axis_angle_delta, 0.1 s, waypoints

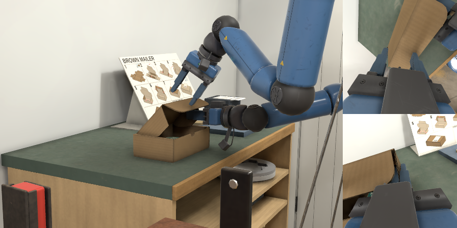R 529 -90 103, 99 -13 -6, -13 -99 -9, 7. L 494 27 184, 55 3 -83, -82 -19 -55, 56. Base. Camera -188 1291 371, 49 -86 -17, -87 -50 1

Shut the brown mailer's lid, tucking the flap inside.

right position: 0.0 -0.1 -0.2; rotation: -0.02 0.76 -0.65 0.2; gripper: 0.0
left position: 1.2 -1.1 -0.5; rotation: 0.27 0.52 -0.81 15.2
base: 0.0 0.0 0.0
